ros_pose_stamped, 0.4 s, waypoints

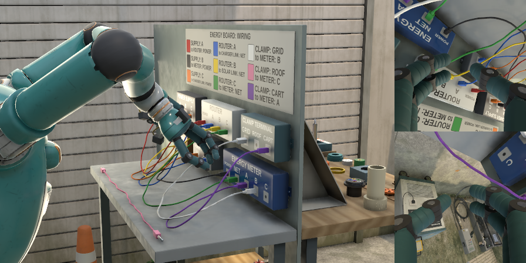R 498 -262 188, 59 -33 -73, 70 66 27, 22, tips 0 -20 145, 12 19 147, -12 19 147. L 498 -2 230, 62 25 -74, -62 74 -27, 23, tips 0 21 145, 12 -19 146, -12 -19 146. Base. Camera 27 -1455 510, 34 92 -19, 94 -35 -1
right_pose: {position: {x: 0.4981, y: -0.2623, z: 0.1882}, orientation: {x: 0.410, y: 0.836, z: -0.018, w: 0.364}}
right_gripper: {position: 0.0218}
right_thumb: {thumb_x: 0.0000, thumb_y: -0.0199, thumb_z: 0.1452}
right_index: {index_x: 0.0115, index_y: 0.0190, index_z: 0.1468}
right_middle: {middle_x: -0.0115, middle_y: 0.0191, middle_z: 0.1466}
left_pose: {position: {x: 0.4985, y: -0.0024, z: 0.2295}, orientation: {x: -0.361, y: 0.861, z: -0.006, w: 0.358}}
left_gripper: {position: 0.0226}
left_thumb: {thumb_x: 0.0000, thumb_y: 0.0206, thumb_z: 0.1452}
left_index: {index_x: 0.0115, index_y: -0.0193, index_z: 0.1462}
left_middle: {middle_x: -0.0115, middle_y: -0.0189, middle_z: 0.1461}
base: {forward: 0.0000, left: 0.0000, turn_left: 0.000}

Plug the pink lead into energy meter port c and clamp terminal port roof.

right_pose: {position: {x: 0.4743, y: -0.2472, z: 0.1682}, orientation: {x: 0.578, y: 0.730, z: -0.094, w: 0.353}}
right_gripper: {position: 0.0223}
right_thumb: {thumb_x: 0.0000, thumb_y: -0.0207, thumb_z: 0.1461}
right_index: {index_x: 0.0115, index_y: 0.0193, index_z: 0.1469}
right_middle: {middle_x: -0.0115, middle_y: 0.0191, middle_z: 0.1467}
left_pose: {position: {x: 0.4575, y: 0.1374, z: 0.2076}, orientation: {x: -0.523, y: 0.774, z: 0.069, w: 0.350}}
left_gripper: {position: 0.0227}
left_thumb: {thumb_x: 0.0000, thumb_y: 0.0207, thumb_z: 0.1452}
left_index: {index_x: 0.0115, index_y: -0.0194, index_z: 0.1461}
left_middle: {middle_x: -0.0115, middle_y: -0.0188, middle_z: 0.1461}
